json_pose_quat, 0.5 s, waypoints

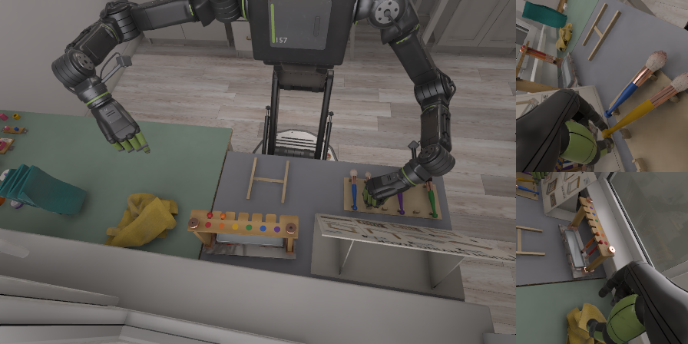R 473 -369 293, 0 0 -100, 62 78 1, 22, tips 15 21 124, 15 72 125, 7 44 74, -10 40 66, -21 39 60. L 441 291 57, 34 2 -94, -6 100 0, 2, tips 15 -35 124, 16 -60 125, 7 -44 67, -9 -40 59, -21 -40 53. Base. Camera 819 71 871, -46 -17 -87, -20 98 -8
{"right": {"position": [0.473, -0.369, 0.293], "rotation": [0.002, 0.330, 0.944, 0.003], "gripper": 0.022, "thumb": [0.015, 0.021, 0.124], "index": [0.015, 0.072, 0.125], "middle": [0.007, 0.044, 0.074], "ring": [-0.010, 0.040, 0.066], "little": [-0.021, 0.039, 0.060]}, "left": {"position": [0.441, 0.291, 0.057], "rotation": [0.173, -0.031, 0.984, 0.005], "gripper": 0.002, "thumb": [0.015, -0.035, 0.124], "index": [0.016, -0.060, 0.125], "middle": [0.007, -0.044, 0.067], "ring": [-0.009, -0.040, 0.059], "little": [-0.021, -0.040, 0.053]}, "base": [0.000, 0.000, 0.000]}

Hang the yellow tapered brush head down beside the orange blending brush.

{"right": {"position": [0.474, -0.369, 0.293], "index": [0.015, 0.073, 0.125], "middle": [0.006, 0.044, 0.074], "little": [-0.022, 0.039, 0.060]}, "left": {"position": [0.422, 0.288, 0.096], "rotation": [0.352, -0.030, 0.936, 0.007], "gripper": 0.000, "thumb": [0.016, -0.044, 0.122], "index": [0.017, -0.051, 0.122], "middle": [0.007, -0.045, 0.062], "ring": [-0.010, -0.042, 0.057], "little": [-0.022, -0.042, 0.051]}}
